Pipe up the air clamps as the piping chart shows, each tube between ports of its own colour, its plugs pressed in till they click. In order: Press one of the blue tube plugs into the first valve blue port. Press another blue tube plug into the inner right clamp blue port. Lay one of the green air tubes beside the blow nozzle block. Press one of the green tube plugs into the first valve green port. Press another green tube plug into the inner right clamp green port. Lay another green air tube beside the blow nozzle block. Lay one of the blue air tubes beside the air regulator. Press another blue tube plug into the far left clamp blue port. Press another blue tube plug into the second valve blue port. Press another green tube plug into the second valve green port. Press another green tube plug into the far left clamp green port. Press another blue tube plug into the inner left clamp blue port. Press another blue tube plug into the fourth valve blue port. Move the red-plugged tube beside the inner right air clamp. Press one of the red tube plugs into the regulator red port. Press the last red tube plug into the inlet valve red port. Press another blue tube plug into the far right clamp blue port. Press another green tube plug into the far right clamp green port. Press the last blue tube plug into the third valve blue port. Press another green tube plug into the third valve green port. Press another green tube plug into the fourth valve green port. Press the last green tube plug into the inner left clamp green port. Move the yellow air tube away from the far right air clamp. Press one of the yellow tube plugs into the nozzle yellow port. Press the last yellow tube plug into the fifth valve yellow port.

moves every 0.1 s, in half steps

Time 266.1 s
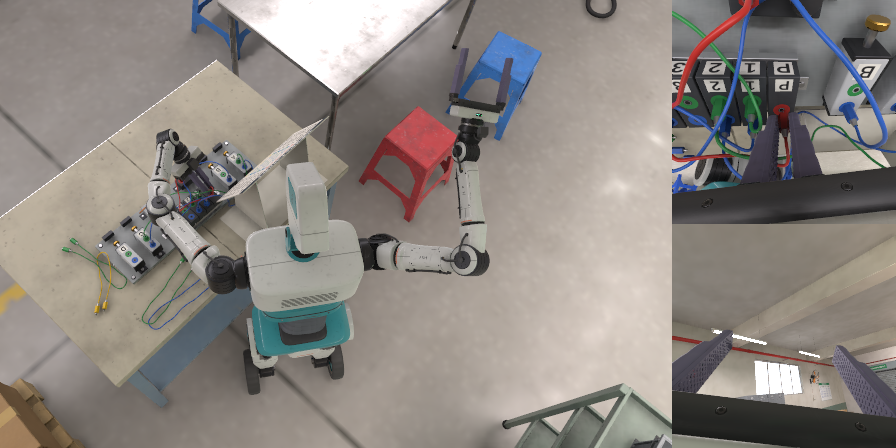C564 R629782517510438577597524506128e626849394 L428979507548583473550499587014e402911451

L496524500500500504500
L496528500501500506500
L496530500
hold
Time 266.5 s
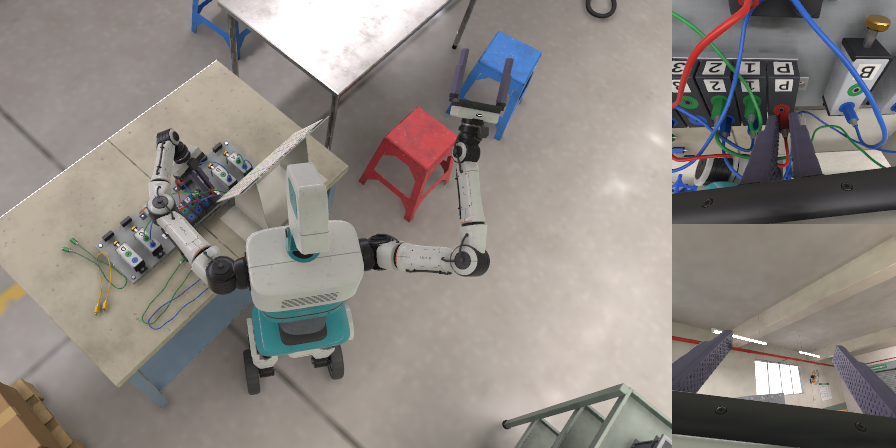C564 R630782517510437577597524506128e626849394 L428979507548584473550499587014e403911451

hold
L496512500500500504500
L498498498500500502500
L498492500500500500500
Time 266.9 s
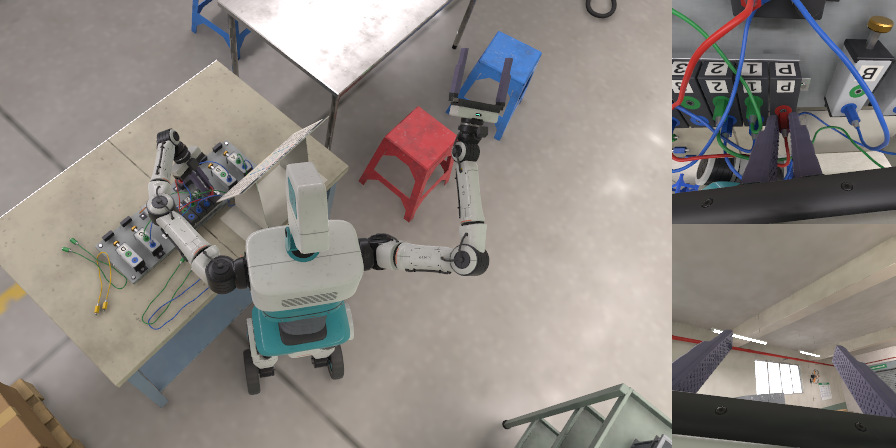C564 R629783518510438578597524506128e626849394 L428979506547584472550500587014e402911451

L497492504
L497498504
L498508500
L498514500
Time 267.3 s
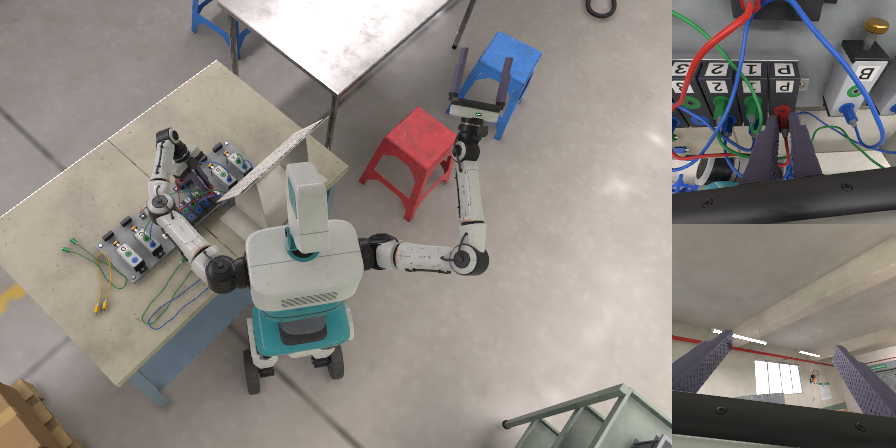C564 R629782517510438578597524506128e626849394 L427979507547584473550500587014e403911451

L498514500
L498520500502498504500
L496524500
L496526500500500504500
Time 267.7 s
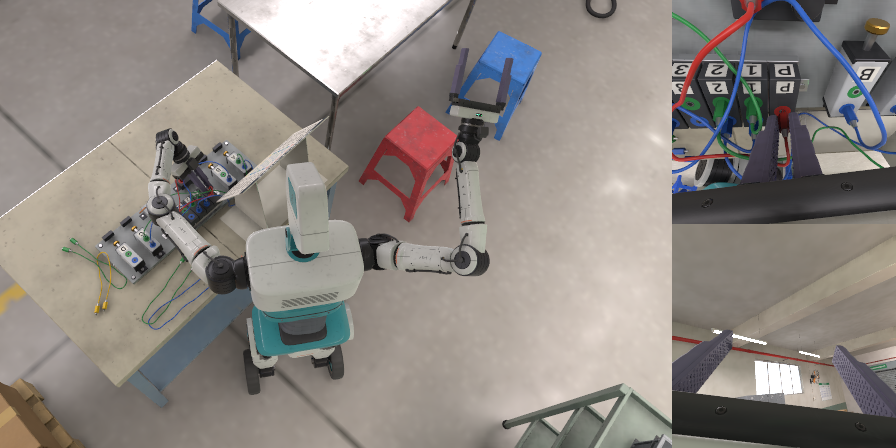C564 R629782517510438577597524506128e626849394 L427979507548584474550499587014e403912451

hold
hold
hold
L498510500500500502500
L500496500
